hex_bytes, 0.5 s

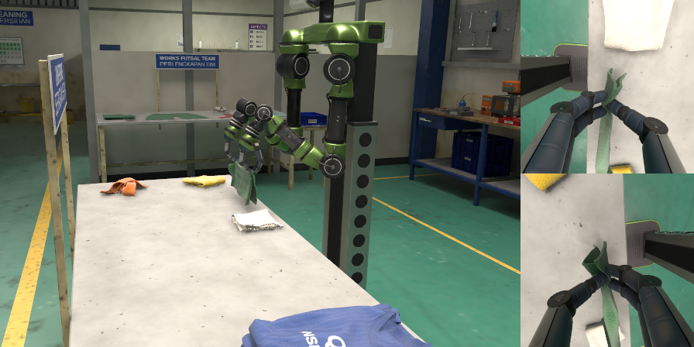R -100 463 2193, 11 99 4, 95 -12 30, 0, tips 0 -8 144, 12 5 146, -12 7 146. L -26 464 1975, 11 99 4, -94 12 -32, 0, tips 0 8 143, 12 -8 146, -12 -7 144. Base. Camera 1441, 0 23 97, 100 -1 0

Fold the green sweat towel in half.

8129768DC69380B813FFF80080080080080080080080080080468B8E19807FA7FBFFF800800800800800800800800800800800800
